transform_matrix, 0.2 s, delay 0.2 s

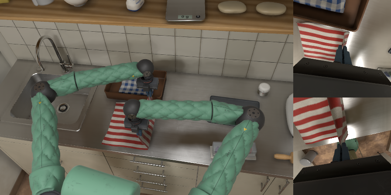R 543 30 155, 0 -2 -100, 0 -100 2, 3. L 794 28 154, 0 -1 -100, -1 -100 1, 3. Base. Camera -120 -258 1351, 58 20 -79, 20 -98 -10
right matrix: 1.000 -0.003 -0.003 0.543 -0.003 -1.000 -0.020 0.030 -0.002 0.020 -1.000 0.155; gripper: 0.003
left matrix: 1.000 -0.010 -0.001 0.794 -0.010 -1.000 -0.012 0.028 -0.001 0.012 -1.000 0.154; gripper: 0.003
base: 0.000 0.000 0.000

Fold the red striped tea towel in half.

right matrix: 1.000 -0.005 0.001 0.545 -0.005 -0.998 -0.064 0.114 0.001 0.064 -0.998 0.123; gripper: 0.005
left matrix: 1.000 -0.003 -0.003 0.797 -0.004 -0.998 -0.060 0.114 -0.003 0.060 -0.998 0.123; gripper: 0.006
